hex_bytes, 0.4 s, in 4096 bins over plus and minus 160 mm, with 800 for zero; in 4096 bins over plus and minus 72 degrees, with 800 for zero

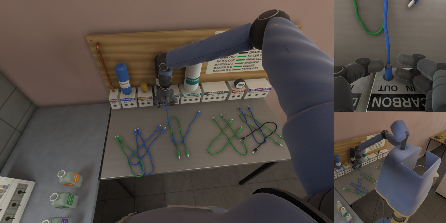R -16 792 688, -1 99 10, -100 -1 -6, 21, tips 0 -23 159, 15 21 160, -15 20 160. Base. Head -9 51. Camera 884, 0 78 62, 100 0 0

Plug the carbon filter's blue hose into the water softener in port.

8B076367680380882BD5F8007E07FE80081A8028008227FE800800800800800
